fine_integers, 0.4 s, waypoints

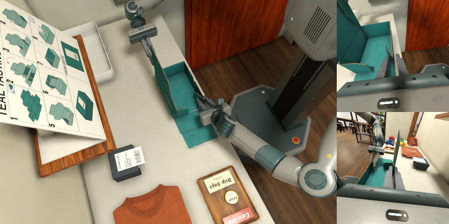R 662 -220 992, -2 94 -34, 100 2 0, 6. L 511 -32 839, 1 -85 -53, -100 -1 0, 25. Base. Camera 805 488 1887, -11 -45 -89, -93 36 -7
66210,-21970,99176,-14343,-14747,-10165,581,51126,-3219,83900,16195,-16027,8974,2493,0,0,0

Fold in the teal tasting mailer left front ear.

66219,-21994,98798,-14445,-14777,-10093,0,51971,551,85938,16391,-16209,8762,5000,-2,0,2
